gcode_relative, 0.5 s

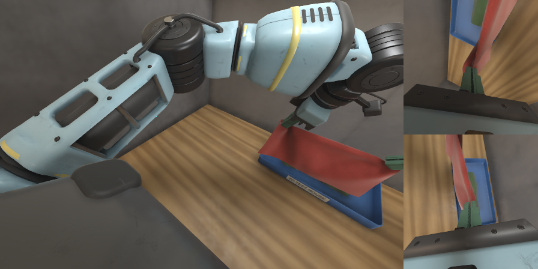R 592 -185 204, 28 49 -83, 95 -3 30, 3. L 601 37 203, 30 30 -90, -95 3 -31, 2. Base. Camera 201 50 451, 58 44 -69, 60 -80 0

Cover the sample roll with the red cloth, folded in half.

T1 G91 G1 X82.6 Y-41.5 Z-38.8 A-0.7 B-10.9 C-2.5 S5.0
T2 G91 G1 X91.4 Y-40.5 Z-38.5 A-0.7 B-10.6 C-2.5 S3.1
